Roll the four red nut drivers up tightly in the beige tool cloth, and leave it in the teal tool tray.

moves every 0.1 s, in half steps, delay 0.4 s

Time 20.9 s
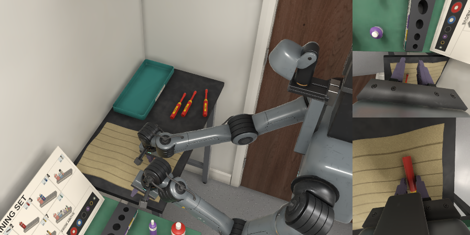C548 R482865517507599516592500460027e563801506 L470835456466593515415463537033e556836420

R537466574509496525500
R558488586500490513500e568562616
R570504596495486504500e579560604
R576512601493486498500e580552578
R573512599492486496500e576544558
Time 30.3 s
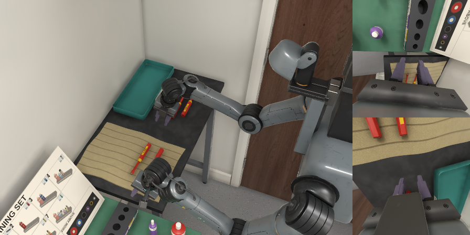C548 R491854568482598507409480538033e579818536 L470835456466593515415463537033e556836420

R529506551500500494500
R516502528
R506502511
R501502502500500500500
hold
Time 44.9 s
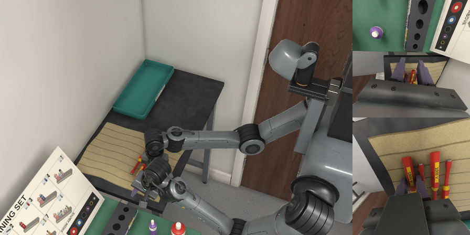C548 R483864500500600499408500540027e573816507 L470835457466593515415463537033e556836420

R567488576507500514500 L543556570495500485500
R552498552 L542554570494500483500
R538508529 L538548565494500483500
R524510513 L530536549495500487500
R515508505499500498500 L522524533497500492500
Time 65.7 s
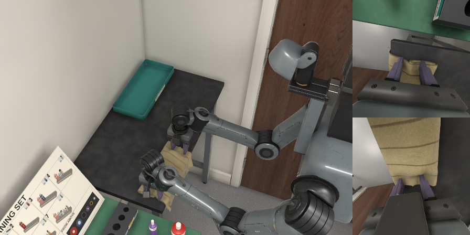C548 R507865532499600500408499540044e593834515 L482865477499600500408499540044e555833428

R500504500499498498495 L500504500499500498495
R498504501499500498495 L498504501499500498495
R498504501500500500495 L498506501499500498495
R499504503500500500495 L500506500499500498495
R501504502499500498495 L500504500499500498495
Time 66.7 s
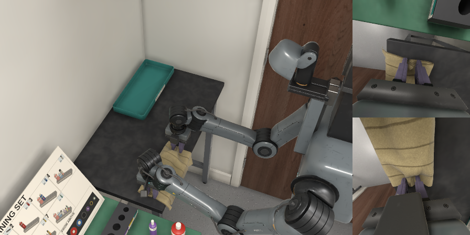C548 R505865533500600500408500540021e591833516 L480865478499600500408499540021e553831428

R504504499500500500496 L504506499500500500496
R504504499500500500497
R504504499499500498497 L504506499499500498497
hold
R504504499500500500497 L503506497500500500497
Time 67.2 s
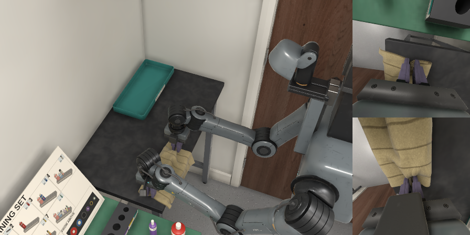C548 R504865533499600500408499540010e590832516 L479865478499600500408500540010e552831429

hold
hold
hold
hold
R501486502503500501504 L500486500501500502504
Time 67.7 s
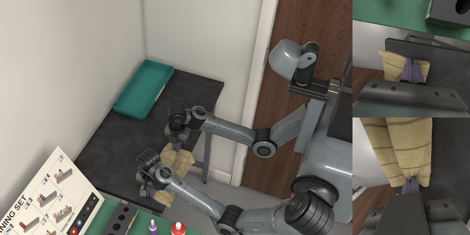C548 R504865533499600500408499540003e591832516 L479865478500600500408499540005e552831429

R497466503505500507500 L498466501503500508500
R491452503506500511500 L491452503504500511500
R489446504504500511500 L487448505504500511500
R484440508505500513500 L482442509505500513500
R480436509507500514500 L480436509507500514500
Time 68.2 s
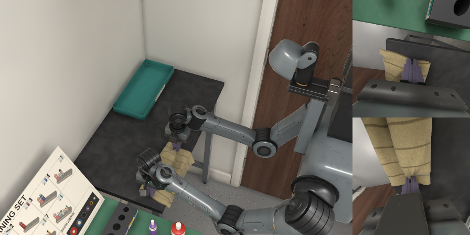C548 R504862533497600501409497540003e590832516 L479862478497600502408497540004e553831429

R478430510508500516500 L478430510508500516500
R474424511509500518500 L476424511509500518500
R472420516509500518500 L471420514507500519500
R469418521507500519500 L467418522507500519500
R464418530507500519500 L464418530509500518500
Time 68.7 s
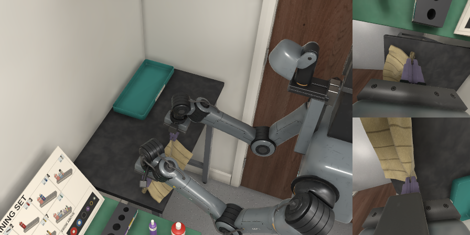C548 R499845535483598507410482539003e588830517 L474845480484598507410482539004e550829430

R460420537509500518500 L461420535509500518500
R459420540509500520500 L458420538509500518500
R458420538509500520500 L456420537509500520500
R458422536509500518500 L458420536509500520500
R461426535509500518500 L461426535509500518500
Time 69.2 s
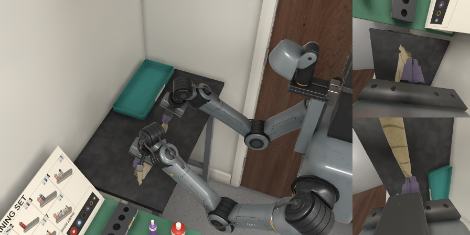C548 R490822542467593514415464537003e581823522 L465822487467593514415464537004e542821433

R469440528507500514500 L469442528507500513500
R481460517503500509500 L481460517503500509500
R490482508 L490480508
R497494503501500502500 L496496501501500502500
hold
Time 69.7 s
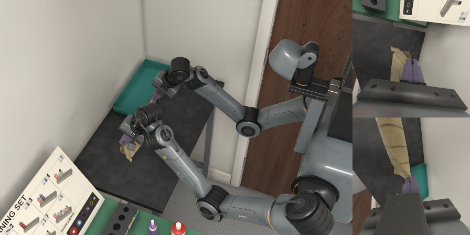C548 R480802552452585521422447534003e574814529 L454802496452585521422448534004e534810436

R502500499
hold
hold
hold
hold
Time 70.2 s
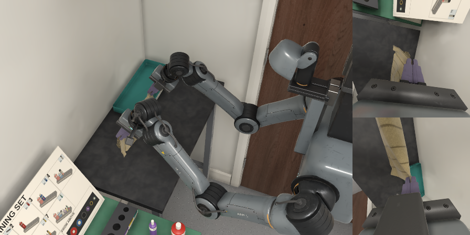C548 R478799553450584522423445533003e573812529 L453800497450584521423446533004e533808436

hold
hold
hold
hold
hold
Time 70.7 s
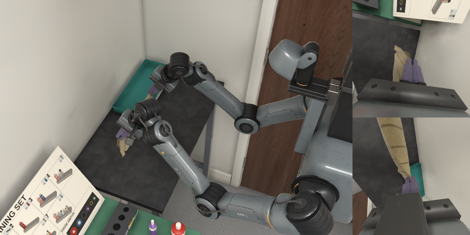C548 R478800553450584522423446533003e573812529 L453800497450584521423446533004e533808436

hold
hold
hold
hold
hold
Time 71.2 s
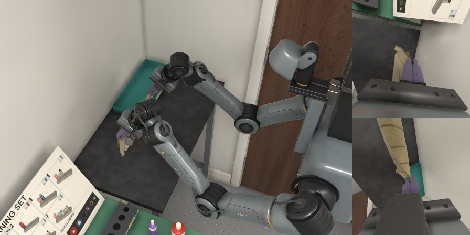C548 R478800553450584522423446533003e573812529 L453800497450584521423446533004e533808436

hold
hold
hold
hold
hold
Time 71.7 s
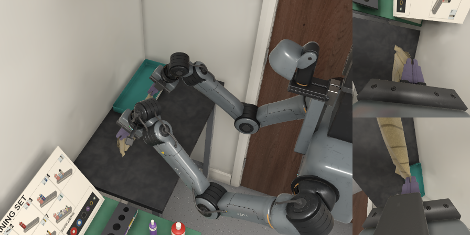C548 R478800553450584522423446533003e573812529 L453800497450584521423446533004e533808436

hold
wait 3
B500496498
B500485492
B499470485
B499456478
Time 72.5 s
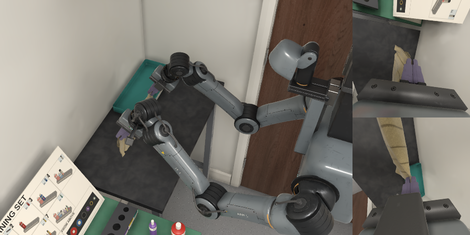C548 R478800553450584522423446533003e573812529 L453800497450584521423446533004e533808436

L505500509 B499447474
B499445473
B499449475
B499458479
B499474486
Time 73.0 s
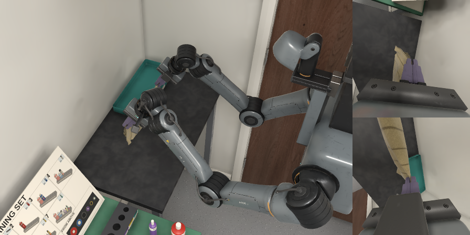C548 R490800574451584524425446538003e585812549 L462800520451584524425446538004e539808459

B499492493
hold
hold
hold
hold
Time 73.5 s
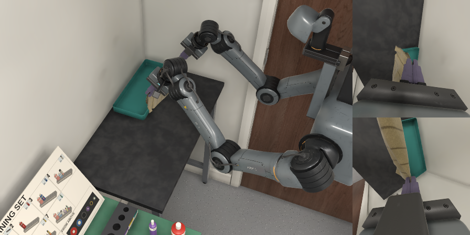C548 R510799606453584528428445543003e600812569 L478800554453584528428446543004e548808482

hold
hold
hold
hold
hold
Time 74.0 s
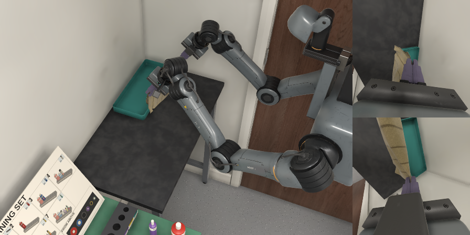C548 R509800604453584528428446543003e600812568 L477800553453584528428446543004e548808481

R500500500 L500500500
R499508498e500508500 L500508500e500508500
R500522500e500522500 L500522500e500522500
R500536500e500536500 L499536498e500536500
R500546500e502544499 L499546498e501544497
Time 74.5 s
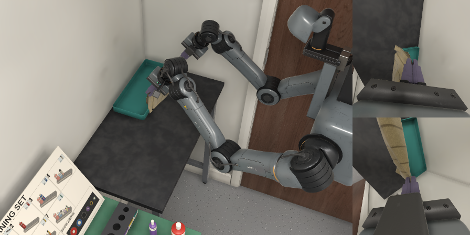C548 R509800604453584528428446543003e600812568 L477800552453584528428446543004e548808481

R500548500e503546501 L500548500e501546497
R501544502e503544501 L500544500e501544497
R500540500e500540500 L498540501e500540500
R500536500e500538500 L498538501e500538500
R498536501e498538501 L500536500e500538500
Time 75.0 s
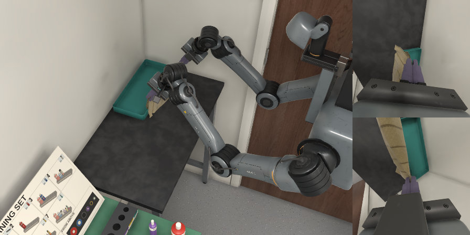C548 R509809603453584528428446543003e600822568 L477809552453584528428446543004e548818481

R498536501e498538501 L500538500e500540500
R500538500e500540500 L500540500e500540500
R500538500e500540500 L500538500e500538500
R500536500e498538501 L500534500e499536503
R500526500e494534501 L500526500e497532504
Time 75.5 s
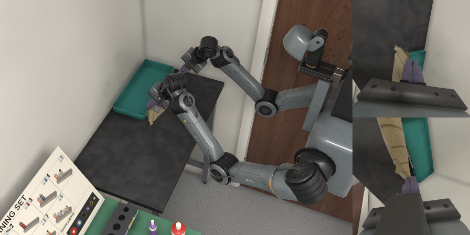C548 R509820604453584528428446543003e600833568 L477821552453584528428446543004e548829481

R500512500e496518500 L500512500e497520504
hold
L498498501
hold
hold
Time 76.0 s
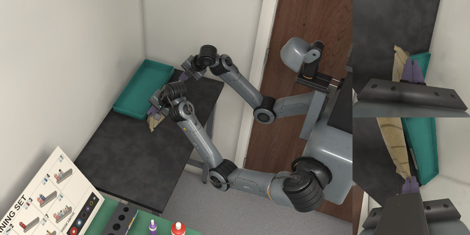C548 R509830603453584528428446543003e600843568 L477830552453584528428446543004e548839481

hold
hold
hold
hold
hold
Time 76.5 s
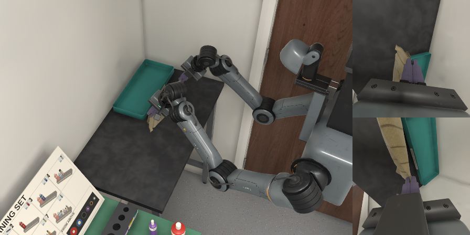C548 R509830603453584528428446543003e600842568 L477830552453584528428446543004e548838481

hold
hold
hold
hold
hold
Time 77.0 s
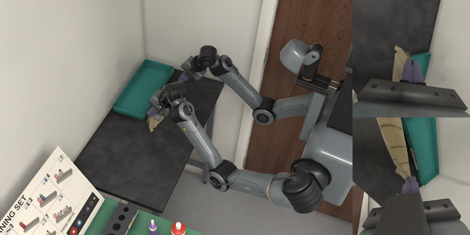C548 R509830603453584528428446543003e600842568 L477830552453584528428446543004e548838481

hold
R487498522502502504500 L492498520501502502500
R473496548503504505500 L484496539504506504500
R461492569505504506500 L478492558506508508500
R455490579506504508500 L474492567506510508500
R452492583505506511500 L473492570506512508500
R451494581505506511500 L473492570507512510500
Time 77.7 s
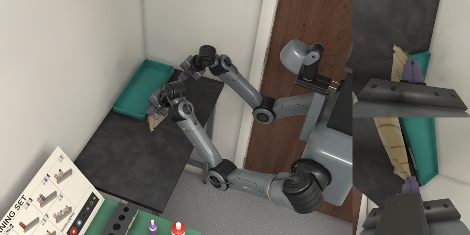C548 R506830608452583530430444544003e599840571 L475830556453583530430444544004e547836482

R451494581507506510500 L473494570507510510500
R450496579508506512500 L469498567507510510500
R446506570510504515500 L462506562511508512500
R442520558511502517500 L453518553513506516500
R442530545514502518500 L447530542514502518500
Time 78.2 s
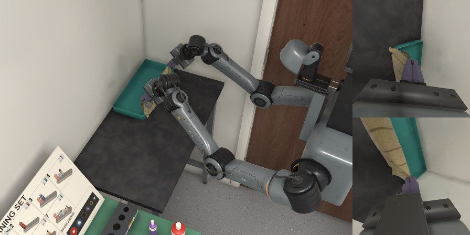C548 R493828630448577536436437544003e597826583 L468828575450577539439437547004e543823488

R446536534514502518500 L447536533515500517500
R463542523510500515500 L462542522512500514500
R481546512507500510500 L480546510507500510500
R504548498504500503500 L503548501503500501500
R520544490498500496500 L519544493497500495500
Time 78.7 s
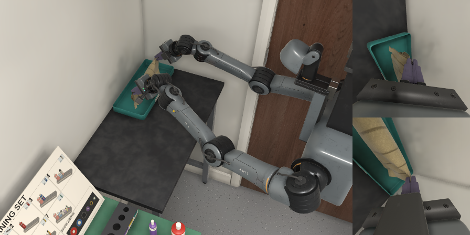C548 R478834645439565545448424539003e594813586 L455834589442565549450424542003e542812491

R526540489494500492500 L528538488495500494500
R527536491494500492500 L528536488492500493500
R523536493495500494500 L522538491495500494500
R515536495496500496500 L515536495497500495500
R507536496 L507538496
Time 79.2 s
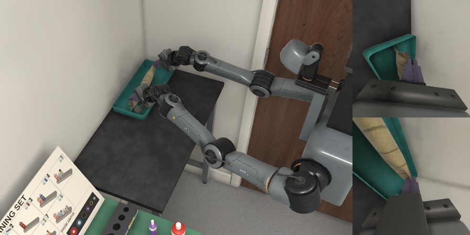C548 R479847645438564545448424538003e596821586 L456846589441564549451423541003e543819490

R498536501 L498534501
R491532505 L491532505501500502500
R487524505503500501500 L488522506
R490512503 L490512503501500502500
L496504500
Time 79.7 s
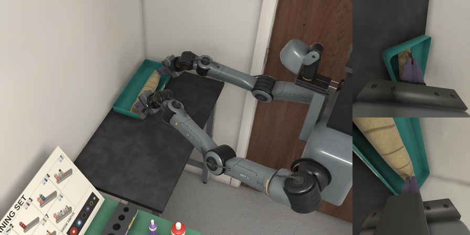C548 R483857644441568543446427540003e599826586 L460857587444568547448427544003e544824489

R500502500
hold
hold
hold
hold
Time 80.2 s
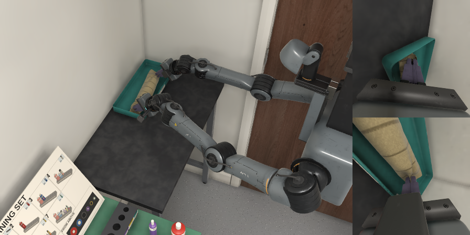C548 R481860645440567544446426539003e597824585 L458860588443567548449426543004e544821490

R500500500500500500520 L500500500500500500520
hold
hold
hold
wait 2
R500498500 L500500500
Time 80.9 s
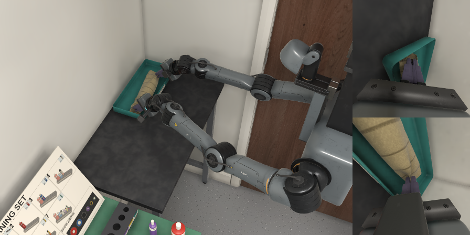C548 R481860645440567544446426539003e597824585 L458860588443567548449426543003e545821490

R496496502 L496498502
R496494504 L496494504
R496492504 L496492504
R496494502 L496494504
R498498501
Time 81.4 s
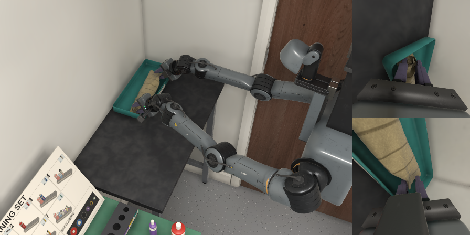C548 R481860645440567544446426539023e596823585 L458860588443567548449426543023e544820491

L500498500
hold
hold
hold
hold
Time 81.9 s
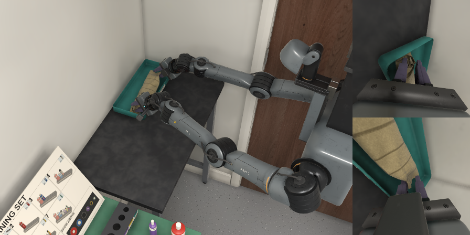C548 R480858646440567544446426539023e595820585 L457858589443567548449426543023e544817492

R510482493 L510482493
R520464486 L519464484e502558472
R528458479e526548503 L526458476
R530456476e521544498 L528454477499500498500
R538450474496500496500 L536450473496500496500
R547446469493500490500 L549446468491500491500
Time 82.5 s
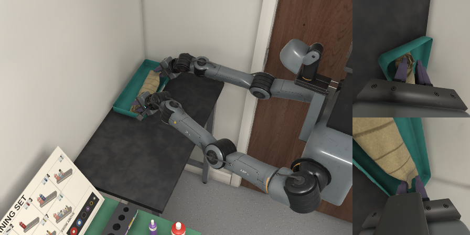C548 R481855645440567544446426540023e598825586 L458855588443567548449425543023e544824489

R561446465487500484500 L562446464487500484500
R571448459485500479500 L571448459483500480500
R572448457484500477500 L572450461482500478500
R565450460484500477500 L569452463482500478500
R549462468486500482500 L553462471485500483500
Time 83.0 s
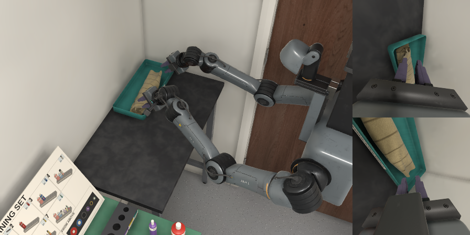C548 R492842637444572541442430542023e603834584 L469842580447572545445430546023e546833485

R532476479492500488500 L536474482490500489500
R517490489495500494500 L518488491
R504496496
hold
hold
